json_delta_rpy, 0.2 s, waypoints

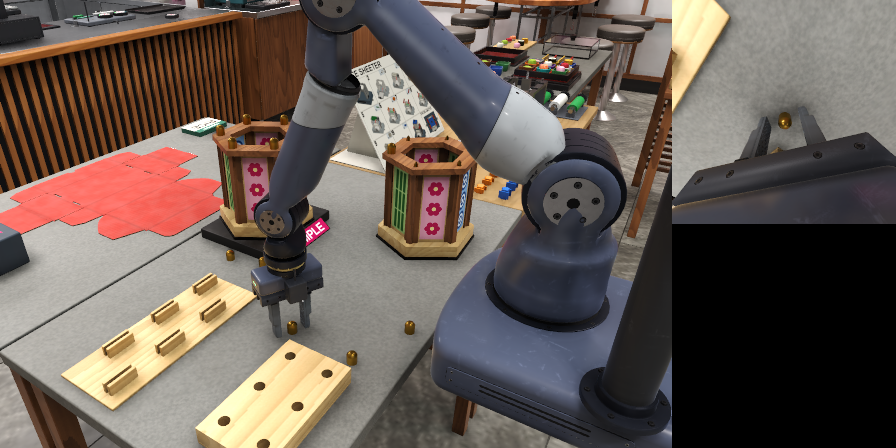R 441 100 15, -2 0 -100, -49 -87 1, 42. Base. Camera -20 666 628, 47 -73 -49, -84 -54 -1

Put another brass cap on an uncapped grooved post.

{"arm": {"position": {"x": 0.0, "y": -0.2, "z": -0.6}, "rotation": {"roll": 0.0, "pitch": -0.6, "yaw": 0.0}, "grip": 0.02}}
